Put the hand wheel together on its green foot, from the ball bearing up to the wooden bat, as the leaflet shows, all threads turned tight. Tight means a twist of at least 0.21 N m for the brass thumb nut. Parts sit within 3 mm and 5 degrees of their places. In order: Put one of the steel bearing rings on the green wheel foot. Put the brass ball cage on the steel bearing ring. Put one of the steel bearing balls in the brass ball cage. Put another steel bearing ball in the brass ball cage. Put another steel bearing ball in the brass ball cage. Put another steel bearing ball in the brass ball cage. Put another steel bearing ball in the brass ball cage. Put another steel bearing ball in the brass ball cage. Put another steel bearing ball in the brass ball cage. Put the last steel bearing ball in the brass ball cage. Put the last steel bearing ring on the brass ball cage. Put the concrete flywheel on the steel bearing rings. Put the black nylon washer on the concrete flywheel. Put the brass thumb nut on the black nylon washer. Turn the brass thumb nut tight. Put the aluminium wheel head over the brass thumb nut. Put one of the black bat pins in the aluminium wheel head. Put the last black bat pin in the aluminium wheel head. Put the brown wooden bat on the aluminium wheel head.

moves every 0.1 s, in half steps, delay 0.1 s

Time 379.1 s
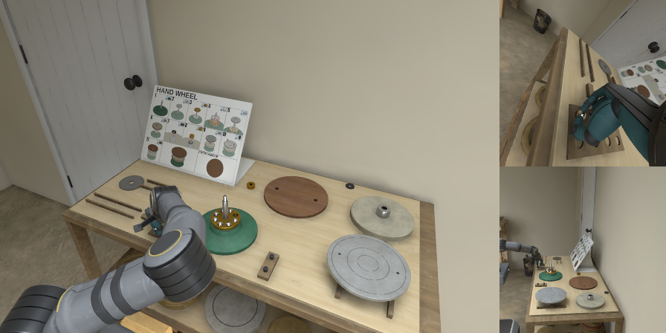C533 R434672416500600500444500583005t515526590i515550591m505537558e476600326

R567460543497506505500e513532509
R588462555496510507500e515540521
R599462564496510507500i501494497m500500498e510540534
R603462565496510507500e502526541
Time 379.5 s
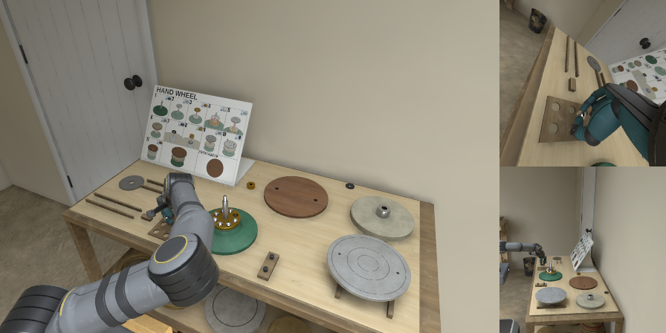C533 R443666422497600499447500585004t515526590i515549592m505537556e477604327

R606462560497510505500e493510546
R610460553497512505500m500501498
R615460543497512505500
R617460529496512507500
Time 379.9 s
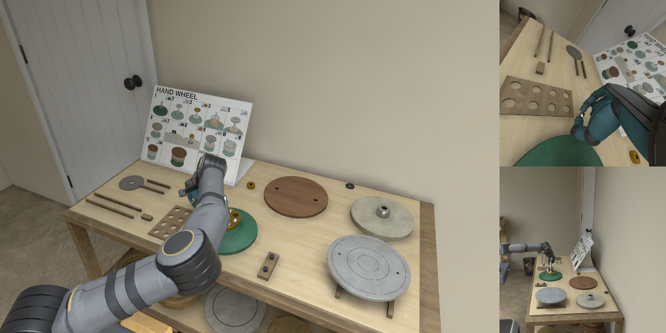C533 R462659433493600496452500588005t515526590i515549592m505537554e477608335

R617464509496512507500
R614468484496512507500
R596480450497512505500e507496481
R573494424497512505500e516488443
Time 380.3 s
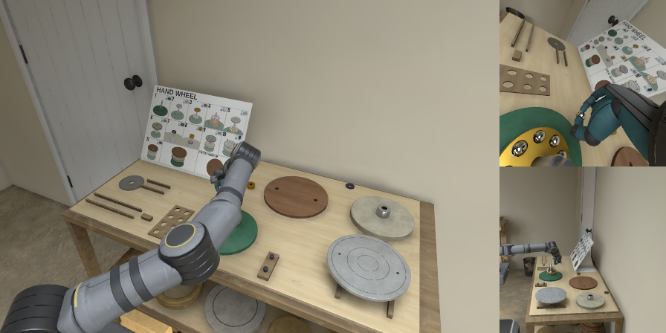C533 R482653435487599494458500591005t515526590i515549592m505538552e476612341

R545518422497510505500e519488430
R526540440
R511548467
R504544486
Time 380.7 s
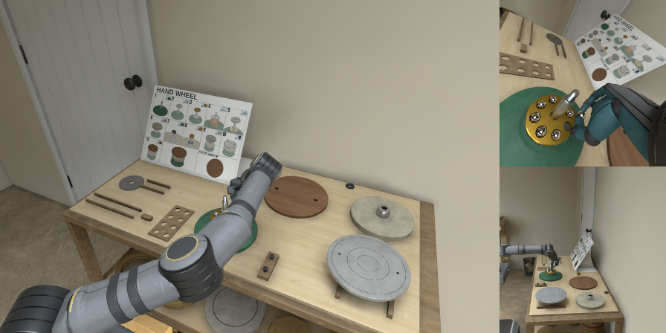C533 R492654423484599494464500593005t515526590i515549592m505538552e479610331

R501528496498500501500
hold
hold
hold
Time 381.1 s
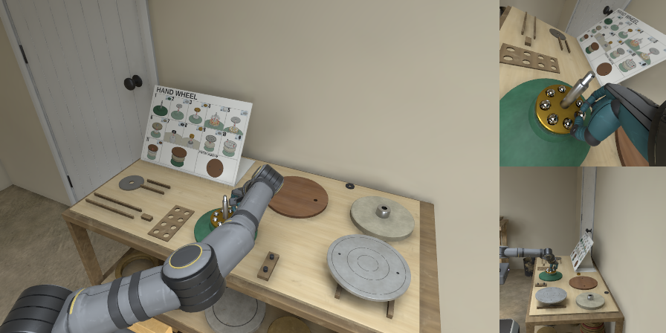C533 R493660421484598493464500593005t515526590i515549592m505538552e480612330

Rt501505498i501495497
Rt500502499i500498499
Rt500499500i500501500
hold
Rt500498500i500502500
